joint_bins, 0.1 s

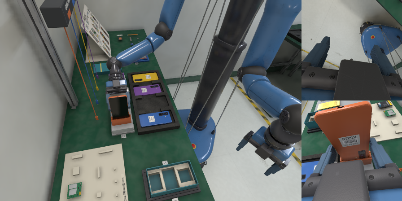R joints 1 13 67 69 -64 -91, 589 -37 145, 39 84 -39, 91 -42 0, 76. L joints 43 3 111 0 -114 -43, 345 460 182, 0 0 -100, 0 -100 0, 94. Torso joints 806. Base. Camera 778 426 713, -42 -53 -73, -80 60 3

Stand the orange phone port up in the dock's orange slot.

128 129 122 130 129 123 163 128 128 128 128 128 128 255 128 128 128 128
